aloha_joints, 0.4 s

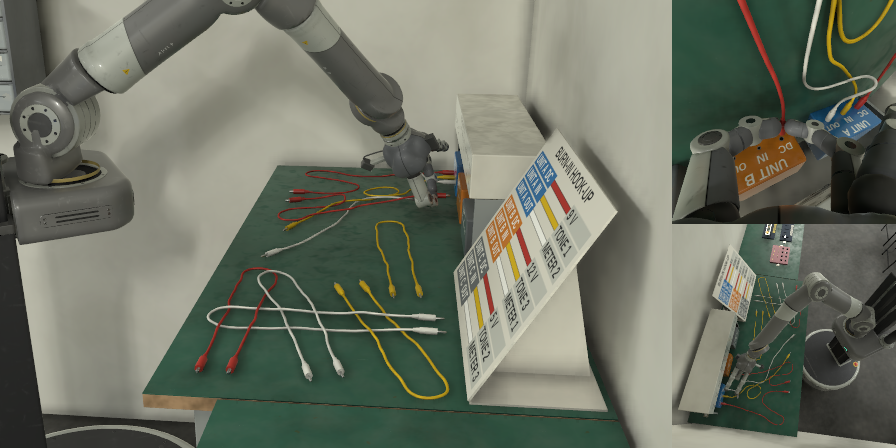R joints 33 48 33 95 -57 14 -21, 801 -63 31, 58 9 -81, 49 75 44, 3, tips 0 -16 159, 30 126 156, 0 11 161, -30 127 155. Torso joints 676. Base. Camera -120 -1391 560, 43 83 -35, 89 -46 0
[0.572, 0.841, 0.584, 1.654, -0.988, 0.245, -0.370, 0.02, 0.000, -0.016, 0.159, 0.030, 0.126, 0.156, 0.000, 0.011, 0.161, -0.030, 0.127, 0.155, 0.676, 0.000, 0.000, 0.000]

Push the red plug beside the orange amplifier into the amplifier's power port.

[0.588, 0.864, 0.610, 1.620, -0.985, 0.276, -0.411, 0.00, 0.000, -0.007, 0.153, 0.030, 0.126, 0.156, 0.000, -0.003, 0.153, -0.030, 0.127, 0.155, 0.676, 0.000, 0.000, 0.000]
